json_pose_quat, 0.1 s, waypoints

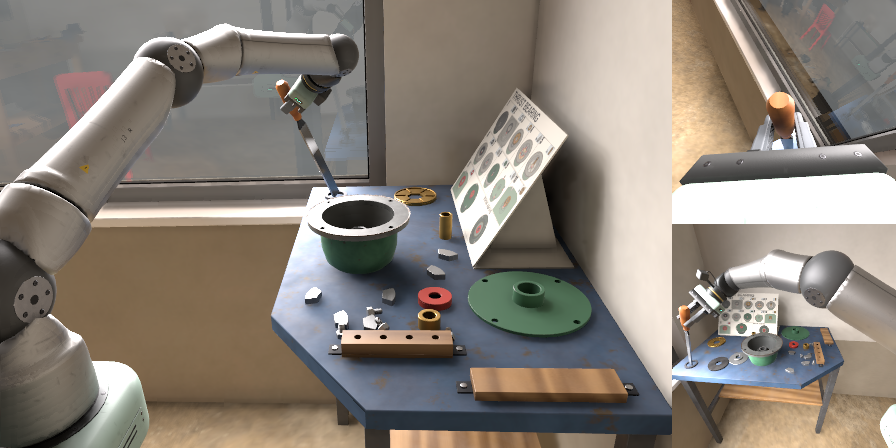R 786 -213 284, 64 56 -52, 76 -41 50, 27. Camera -461 -428 553, 91 9 -41, 8 -100 -5
{"arm": {"position": [0.786, -0.213, 0.284], "rotation": [0.019, -0.683, -0.544, -0.487], "gripper": 0.027}}

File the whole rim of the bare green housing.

{"arm": {"position": [0.738, -0.197, 0.282], "rotation": [0.018, -0.684, -0.547, -0.483], "gripper": 0.000}}
